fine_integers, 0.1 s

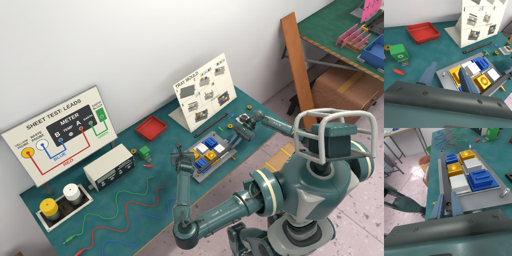R 451 105 62, -33 81 -50, 93 37 0, 16. L 450 393 140, 79 -22 -57, -26 -97 2, 53. Base. Camera -352 701 1362, 58 -26 -77, -36 -93 4
45094,10460,6238,-12142,-17987,-7038,1588,44952,39256,13958,26459,-3383,13822,5344,0,0,0

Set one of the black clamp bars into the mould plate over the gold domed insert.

45062,10591,6286,-12107,-17941,-7075,0,44953,39241,13961,26459,-3383,13823,5344,-1,0,0
